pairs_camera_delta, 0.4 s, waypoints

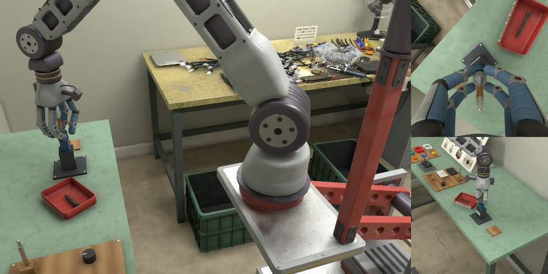R -390 -15 963, -1 85 52, -36 48 -80, 15, tips 19 -15 147, 18 15 146, -18 15 147, -18 -15 146. Camera 613, 0 -85 -52

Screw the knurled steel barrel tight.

position x=+0 y=+0 z=+0 rotation rx=+0.0 ry=-45.4 rz=-27.8 grip=-9 thumb thumb_x=+0 thumb_y=+5 thumb_z=+0 index index_x=+0 index_y=-5 index_z=+0 middle middle_x=+0 middle_y=-5 middle_z=+0 ring ring_x=+0 ring_y=+5 ring_z=+0
